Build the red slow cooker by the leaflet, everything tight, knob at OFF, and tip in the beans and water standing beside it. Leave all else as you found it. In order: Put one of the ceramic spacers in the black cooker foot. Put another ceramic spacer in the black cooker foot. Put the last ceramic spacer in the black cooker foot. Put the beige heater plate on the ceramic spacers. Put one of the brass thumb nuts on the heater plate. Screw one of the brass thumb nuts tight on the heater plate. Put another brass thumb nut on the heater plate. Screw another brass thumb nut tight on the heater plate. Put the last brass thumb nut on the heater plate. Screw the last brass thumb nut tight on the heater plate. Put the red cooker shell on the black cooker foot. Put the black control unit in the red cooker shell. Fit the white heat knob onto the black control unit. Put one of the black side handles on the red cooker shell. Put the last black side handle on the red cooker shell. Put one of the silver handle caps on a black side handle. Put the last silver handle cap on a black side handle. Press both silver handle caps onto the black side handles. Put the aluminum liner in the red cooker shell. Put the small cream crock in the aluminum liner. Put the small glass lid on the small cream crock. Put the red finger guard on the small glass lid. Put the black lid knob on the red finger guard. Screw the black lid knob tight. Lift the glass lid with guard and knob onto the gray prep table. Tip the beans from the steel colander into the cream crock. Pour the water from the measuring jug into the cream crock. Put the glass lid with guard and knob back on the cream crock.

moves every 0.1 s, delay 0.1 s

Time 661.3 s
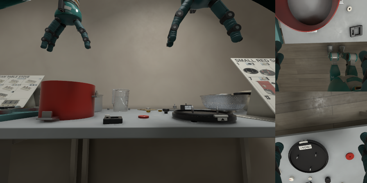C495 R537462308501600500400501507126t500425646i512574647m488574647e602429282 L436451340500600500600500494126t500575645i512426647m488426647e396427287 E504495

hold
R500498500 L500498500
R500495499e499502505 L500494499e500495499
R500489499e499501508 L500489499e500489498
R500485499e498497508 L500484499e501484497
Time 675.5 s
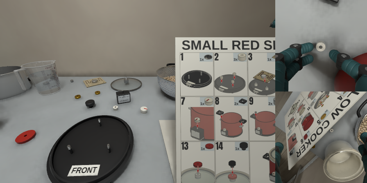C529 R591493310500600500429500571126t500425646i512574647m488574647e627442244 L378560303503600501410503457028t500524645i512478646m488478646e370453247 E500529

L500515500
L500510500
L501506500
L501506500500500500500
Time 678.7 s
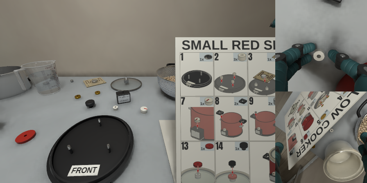C529 R591493310500600500429500571126t500425646i512574647m488574647e627442244 L378564302503600501410503457026t500521645i512481646m488476647e370454248 E500529

hold
Lt500501500
Lt500502500
hold
Lt500501500
L500499500
L500494500
L500487500
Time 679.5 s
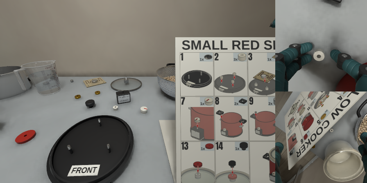C529 R591493310500600500429500571126t500425646i512574647m488574647e627442244 L378564302503600501410503457030t500524645i512478647m488477647e370454248 E500529

L500480500
L500478500
L500481500
L501487500
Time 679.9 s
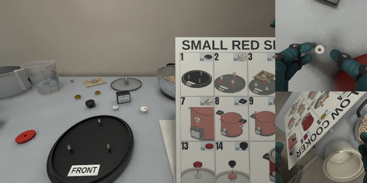C529 R591493310500600500429500571126t500425646i512574647m488574647e627442244 L378555302503600502410503457030t500524645i512477647m488477647e368450243 E500529

L500493500
hold
hold
hold
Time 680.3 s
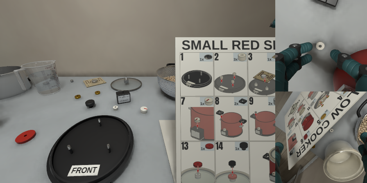C529 R591493310500600500429500571126t500425646i512574647m488574647e627442244 L378553302503600501410503457030t500524645i512477647m488477647e368449243 E500529

L499500501
L499500502
L499500502
hold
hold
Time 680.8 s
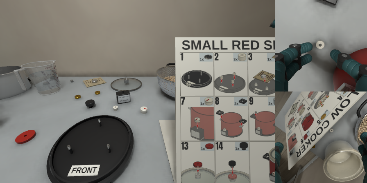C529 R591493310500600500429500571126t500425646i512574647m488574647e627442244 L378553303503600501410503457030t500524645i512477647m488477647e368449243 E500529

hold
L500508500
L500516501
L500520501e504506511
L500520501501500500500e504506510
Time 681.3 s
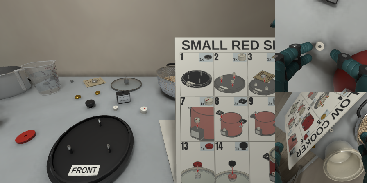C529 R591493310500600500429500571126t500425646i512574647m488574647e627442244 L378557303503600501410503457030t500524645i512477647m488477647e369451246 E500529

L500518501
L500514500
L500510500
L500506500
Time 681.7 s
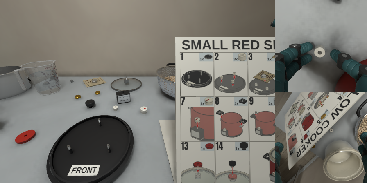C529 R591493310500600500429500571126t500425646i512574647m488574647e627442244 L378563303503600502410503457030t500524645i512477647m488477647e370454248 E500529

hold
Lt500500501
L501504500500500499500
hold
L501503500
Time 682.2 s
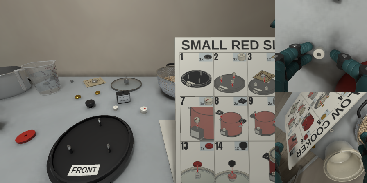C529 R591493310500600500429500571126t500425646i512574647m488574647e627442244 L377564303502600502410503457030t500524645i512477647m488477647e370454249 E500529

L501502500
L502500499t500497501i500504500m500505500
Lt500491501i500505500m500506500
Lt500495500i500505500m500506499
Lt500494500i500505500m500506500
Lt500496500i500505500m500505500
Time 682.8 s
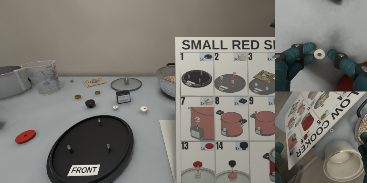C529 R591493310500600500429500571126t500425646i512574647m488574647e627442244 L378564303503600502410503457019t500518646i512482647m488482647e370454248 E500529

Lt500493497i500504498m500505498
Lt500484494i500510496m500511496
Lt500481491i500513495m500515494
Lm500516494
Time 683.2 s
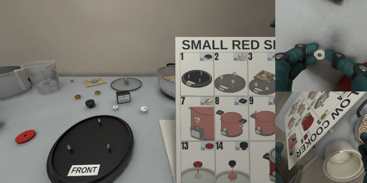C529 R591493310500600500429500571126t500425646i512574647m488574647e627442244 L378564303503600502410504457010t500514645i512487645m488485646e370454248 E500529

Lt500486493i500507497m500516493
Lt500490495i500502499m500512495
Lt500494498i500498501m500508497
Lt500495498i500498501
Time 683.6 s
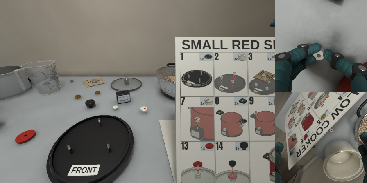C529 R591493310500600500429500571126t500425646i512574647m488574647e627442244 L378564303503600502410504457007t500512644i512491644m488484647e370454248 E500529

Lt500496499
Lt500498499i500501499m500503499
L500500500t500500499i500501499m500499500
Lt500502500i500499500m500498500
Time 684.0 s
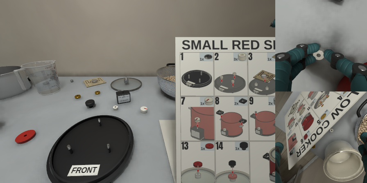C529 R591493310500600500429500571126t500425646i512574647m488574647e627442244 L378564303503600502410504457009t500513645i512489645m488484647e370454248 E500529

Lt500503500i500497500m500497500
Lt500504500i500495500m500496500
Lt500508500i500490501m500494499
Lt500507501m500496500
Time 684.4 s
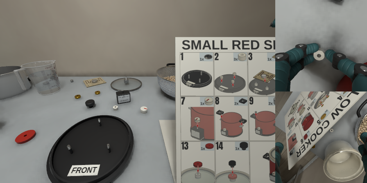C529 R591493310500600500429500571126t500425646i512574647m488574647e627442244 L378564303503600502410504457015t500516644i512487645m488480647e370454248 E500529

Li500493502m500498500
Lt500503501
hold
Lt500502500i500499500
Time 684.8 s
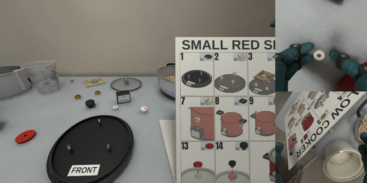C529 R591493310500600500429500571126t500425646i512574647m488574647e627442244 L378564303503600502410504457029t500523645i512478647m488477647e370454248 E500529

Lt500502500i500499500
Lt500502500
hold
L500499500t500502501
L500494500
L500487500t500501500
L500481500t500499500
L500478499
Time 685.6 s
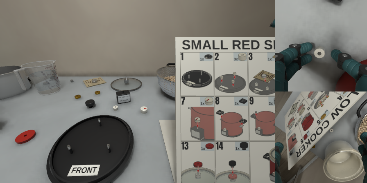C529 R591493310500600500429500571126t500425646i512574647m488574647e627442244 L378560303503600502410504457031t500525646i512477647m488477647e369451246 E500529

L500481500
L500486500
L500493500
hold
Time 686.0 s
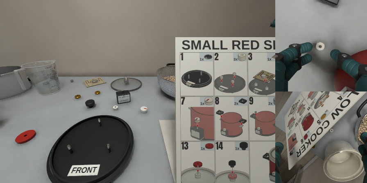C529 R591493310500600500429500571126t500425646i512574647m488574647e627442244 L378553303503600502410504457030t500524646i512477647m488477647e368449243 E500529

hold
L500500501
L499500502
hold
hold
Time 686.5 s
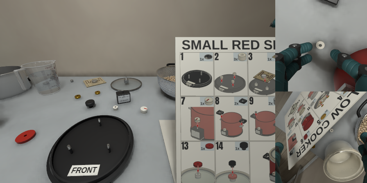C529 R591493310500600500429500571126t500425646i512574647m488574647e627442244 L378553303503600502410504457030t500524646i512477647m488477647e368449243 E500529

hold
L500508500
L500516500
L500520501
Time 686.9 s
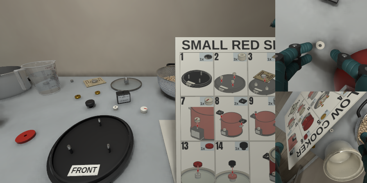C529 R591493310500600500429500571126t500425646i512574647m488574647e627442244 L378555304503600502410504457030t500524646i512477647m488477647e369450244 E500529

L500520501
L500518500
L501514500
L500509500
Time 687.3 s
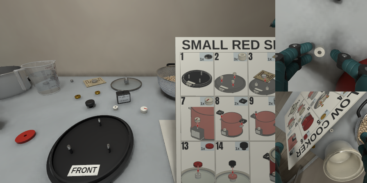C529 R591493310500600500429500571126t500425646i512574647m488574647e627442244 L378563304503600502410504457030t500524646i512477647m488477647e370453248 E500529

L500505500
L500504500
hold
hold
L501502499
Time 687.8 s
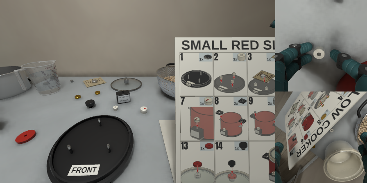C529 R591493310500600500429500571126t500425646i512574647m488574647e627442244 L378564304503600502410503457030t500524645i512477647m488477647e370455249 E500529

L501500498t500496500i500504500m500505500
L501500498i500505500
L501500499t500495500i500505500m500506500
Lt500495500i500505500m500506500
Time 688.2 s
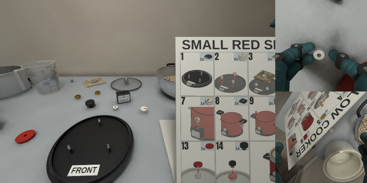C529 R591493310500600500429500571126t500425646i512574647m488574647e627442244 L378564303503600502410503457023t500521645i512481647m488480647e370454248 E500529

Lt500496500i500505500m500506500
Lt500499500i500501500m500501500
Lt500493498i500506498m500506498
Lt500484493i500512495m500513494
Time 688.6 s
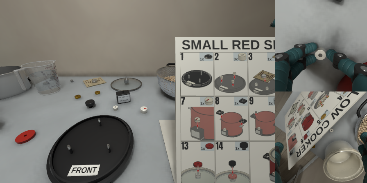C529 R591493310500600500429500571126t500425646i512574647m488574647e627442244 L378564303503600502410504457015t500517645i512485647m488485647e370454248 E500529

Lt500480491i500515494m500516493
Lt500484492i500510496m500516493
Lt500487494i500506498m500515494
Lt500490496i500502500m500514495
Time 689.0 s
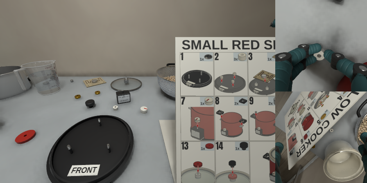C529 R591493310500600500429500571126t500425646i512574647m488574647e627442244 L378564303503600502410504457007t500513644i512492644m488485646e370454248 E500529

Lt500491496i500501500m500513495
L500498500t500491497
L500490500t500492497m500512496
L502481500499501500500e499489494
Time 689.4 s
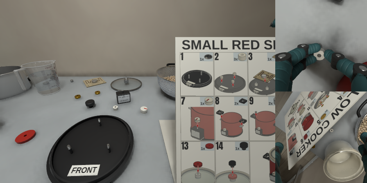C529 R591493310500600500429500571126t500425646i512574647m488574647e627442244 L378563303503600502410504457008t500513644i512491645m488485647e370454248 E500529

L512475501499506500500t500493497i500501499m500511496e501484495
L525474502500512500500t500494498
L540481503500518501500i500499500m500510496
L551490503500523501500
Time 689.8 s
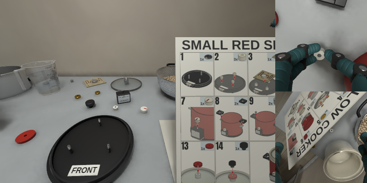C529 R591493310500600500429500571126t500425646i512574647m488574647e627442244 L385553304503600502405504468009t500514645i512491644m488485647e370449246 E500529

L557493504500526500500m500509497
L557493504499526500500
L558494504499526500500
L558494504500526500500e524495529
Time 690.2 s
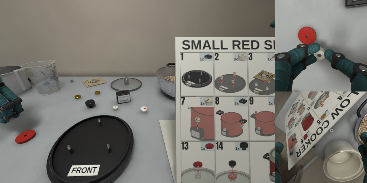C529 R591493310500600500429500571126t500425646i512574647m488574647e627442244 L409550306503600500400503505009t500514645i512490645m488485647e375447254 E500529

L558494504500526500500e527495530
L557494504500526500500e529497529
L557494503500526499500i500501500m500510496e531500528
L557493505500526499500e534499527
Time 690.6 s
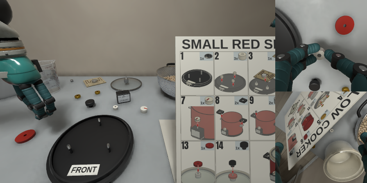C529 R591493310500600500429500571126t500425646i512574647m488574647e627442244 L435547308502600499410502543009t500514645i512490645m488485647e386445266 E500529

L557495504499526499500
L556495504500525499500
L551495504500523499500
L542498503500519500500
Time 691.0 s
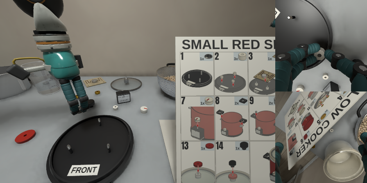C529 R591493310500600500429500571126t500425646i512574647m488574647e627442244 L459545309502600498432503574009t500514645i512490645m488485647e402446277 E500529

L528505502500513500500t500493497i500501500
L516509501500507499500m500510496
L506507500500503499500
hold
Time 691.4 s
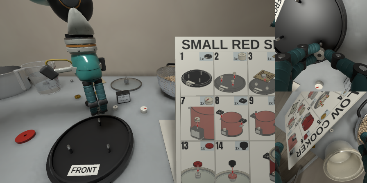C529 R591493310500600500429500571126t500425646i512574647m488574647e627442244 L470547310502600497446504584009t500514645i512490645m488485647e412449283 E500529

hold
hold
L498505500
L497508500
L497509499
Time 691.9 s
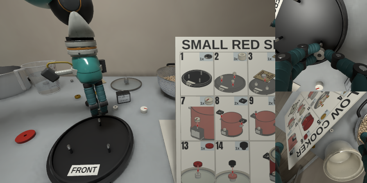C529 R591493310500600500429500571126t500425646i512574647m488574647e627442244 L469549310502600497446504584009t500514645i512490645m488485647e412450283 E500529

L498508499
L499507499
L499506500
L499506500
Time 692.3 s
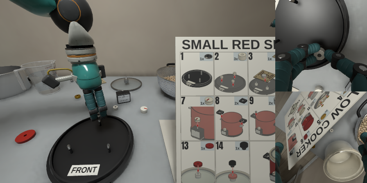C529 R591493310500600500429500571126t500425646i512574647m488574647e627442244 L469552310502600497446504584009t500514645i512490645m488485647e412452284 E500529

L500506500
L500507500
L500508500
L500509500
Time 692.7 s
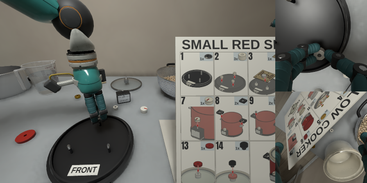C529 R591493310500600500429500571126t500425646i512574647m488574647e627442244 L468555310502600497446504584009t500514645i512490645m488485647e412454284 E500529

L500509500
L500509500
L500508500
L500505500
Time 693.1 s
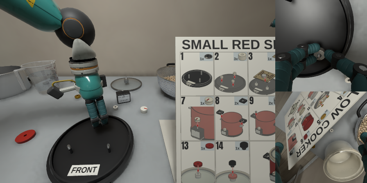C529 R591493310500600500429500571126t500425646i512574647m488574647e627442244 L469558310502600497446504584009t500514645i512490645m488485647e413456285 E500529

L500502500
hold
hold
Lt500497499m500505499
Lt500499500i500501500m500501500
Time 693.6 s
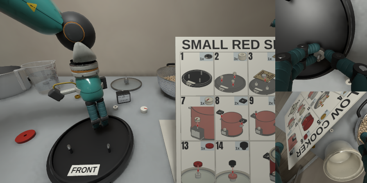C529 R591493310500600500429500571126t500425646i512574647m488574647e627442244 L469559310502600497446504584009t500514645i512490645m488485647e413457285 E500529

Lt500501500i500498500m500499500
Lt500503500i500497500m500497500
Lt500504499i500495500m500496499
Lt500506500i500492501m500495500
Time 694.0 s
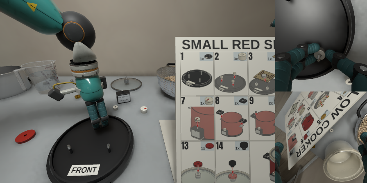C529 R591493310500600500429500571126t500425646i512574647m488574647e627442244 L469559310502600497446504584013t500516645i512488645m488483647e413457285 E500529

Li500492501
Lm500498500
hold
hold
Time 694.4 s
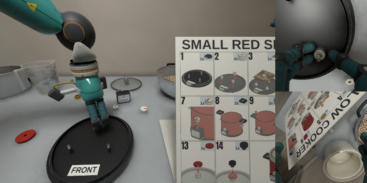C529 R591493310500600500429500571126t500425646i512574647m488574647e627442244 L469559310502600497446504584024t500521645i512480646m488479647e413457285 E500529

hold
L500492500i500499501e502491499
L500482500t500501501e500485498
L501470501i500499500e496481495
L501467503500498501500t500502500i500498500m500498500
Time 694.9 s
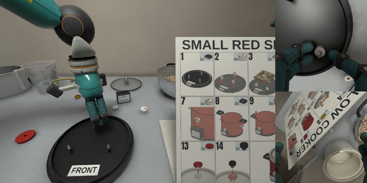C529 R591493310500600500429500571126t500425646i512574647m488574647e627442244 L469555310502600497446504584025t500522645i512479647m488479647e413453284 E500529

L504472516500492501500t500502500
L508486528500484500500
L511500540500478500500
L513509546500475500500
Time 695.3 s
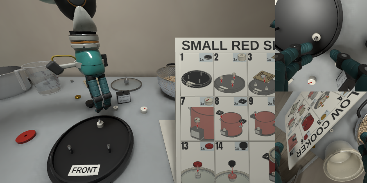C529 R591493310500600500429500571126t500425646i512574647m488574647e627442244 L471544318502600498433503574029t500524646i512478647m488477647e417450285 E500529

L512513543500475500500
L510513536501479500500
L507513524501487500500
L504513512501494500500
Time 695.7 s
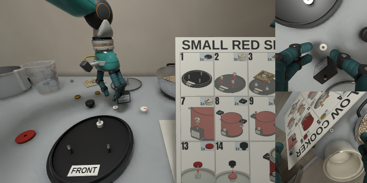C529 R591493310500600500429500571126t500425646i512574647m488574647e627442244 L475549334503600498414504550029t500524646i512477647m488477647e426457288 E500529

L501509505
hold
L500500500500500500500
hold
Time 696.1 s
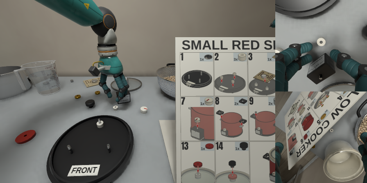C529 R591493310500600500429500571126t500425646i512574647m488574647e627442244 L476553337503600498411503545029t500524646i512477647m488477647e429461289 E500529

hold
L498507498
L497515497
L497520497
L498520498
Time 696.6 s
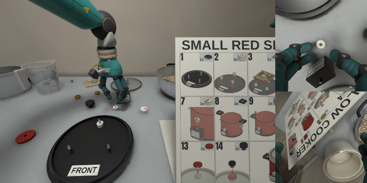C529 R591493310500600500429500571126t500425646i512574647m488574647e627442244 L475557336503600498411503545029t500524646i512477647m488477647e429464289 E500529

L499518499
L500515500
L500510500
L500505500
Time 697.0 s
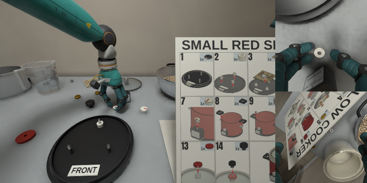C529 R591493310500600500429500571126t500425646i512574647m488574647e627442244 L475563336503600498411503546029t500524646i512477647m488477647e429468289 E500529

hold
hold
L499501499
L499500499t500496500i500505500m500504500
Lt500495500m500505500
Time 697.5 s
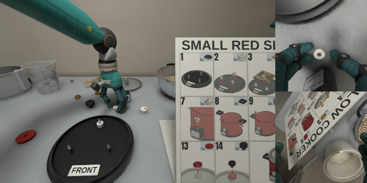C529 R591493310500600500429500571126t500425646i512574647m488574647e627442244 L475564336503600499411503546029t500524645i512477647m488477647e430468289 E500529

Lt500495500i500505500m500505500
Lt500495500i500506500m500505500
Lt500495500m500505500
L500499500t500497499i500503499m500503499
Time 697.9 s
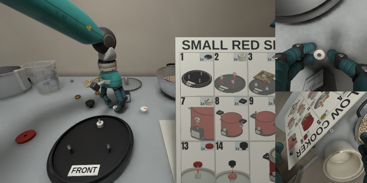C529 R591493310500600500429500571126t500425646i512574647m488574647e627442244 L475564336503600498411503546017t500517645i512484647m488483647e429468289 E500529

Lt500489496i500509497m500509497
Lt500484493i500513495m500513495
Lt500488495i500510496m500510496
Lt500490496i500508497m500509497
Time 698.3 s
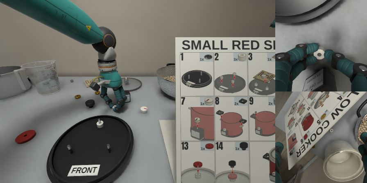C529 R591493310500600500429500571126t500425646i512574647m488574647e627442244 L475564336503600498411503546008t500513644i512488646m488487646e429468289 E500529

Lt500491496i500507497m500508497
Lt500492497i500506498m500506498
Lt500493497
L500499500i500505498m500504499
